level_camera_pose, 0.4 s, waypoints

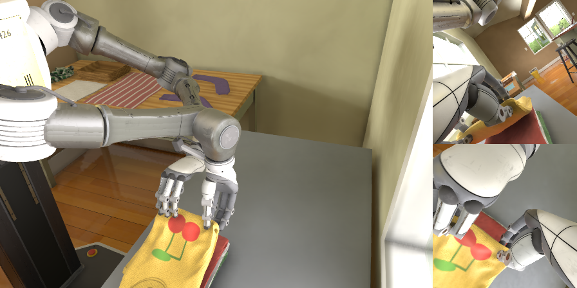R -47 558 556, -26 79 -55, 34 61 71, 4, tips 17 42 133, 24 62 135, 7 62 135, -11 58 131. L -151 557 605, -27 78 -56, 34 62 70, 4, tips 17 -43 133, 25 -63 135, 7 -62 136, -12 -58 132. Base. Camera 700, -3 53 85, 100 5 0
R488639389474579445534561571004t500500500i500500500m500500500r500500500 L462639401473578444534562570004t500500500i500500500m500500500r500500500 B500500500

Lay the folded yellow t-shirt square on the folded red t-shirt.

R491647394474579444534561571000t501513495i499493498m500496499 L465647406473577443533563570000t501487495i498510496m500506498r500502499
